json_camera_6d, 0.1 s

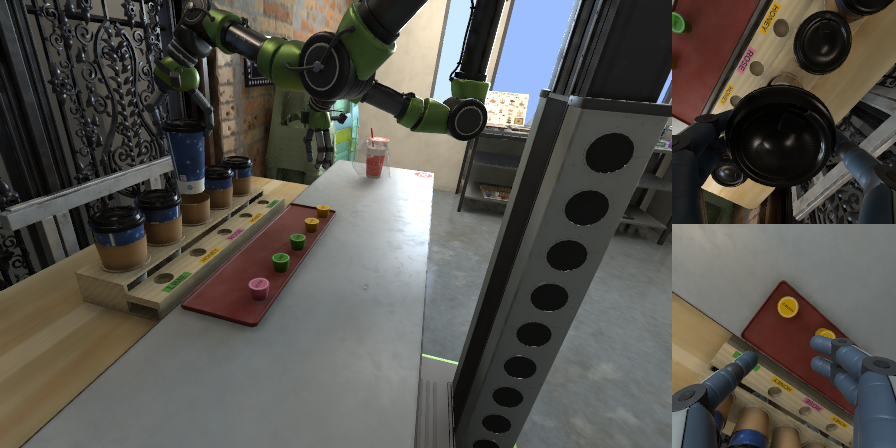R -57 -180 966, -7 90 43, 49 41 -77, 51, tips 0 -35 146, 12 34 147, -12 34 147. L -352 -216 794, -7 90 43, -96 5 -26, 83, tips 0 49 145, 12 -51 146, -12 -50 146. Base. Camera 438, 7 -90 -43
{"right": {"position": [-0.057, -0.180, 0.966], "rotation": [0.870, -0.156, 0.468, 0.488, 0.406, -0.772], "gripper": 0.051, "thumb": [0.000, -0.035, 0.146], "index": [0.012, 0.034, 0.147], "middle": [-0.012, 0.034, 0.147]}, "left": {"position": [-0.352, -0.216, 0.794], "rotation": [0.254, 0.435, -0.864, -0.965, 0.049, -0.259], "gripper": 0.083, "thumb": [0.000, 0.049, 0.145], "index": [0.012, -0.051, 0.146], "middle": [-0.012, -0.050, 0.146]}, "base": [0.000, 0.000, 0.000]}

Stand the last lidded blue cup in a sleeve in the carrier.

{"right": {"position": [-0.057, -0.180, 0.966], "rotation": [0.870, -0.156, 0.468, 0.488, 0.407, -0.772], "gripper": 0.052, "thumb": [0.000, -0.035, 0.146], "index": [0.012, 0.034, 0.147], "middle": [-0.012, 0.034, 0.147]}, "left": {"position": [-0.352, -0.216, 0.794], "rotation": [0.254, 0.435, -0.864, -0.965, 0.050, -0.258], "gripper": 0.068, "thumb": [0.000, 0.027, 0.143], "index": [0.012, -0.031, 0.145], "middle": [-0.012, -0.031, 0.146]}, "base": [0.000, 0.000, 0.000]}
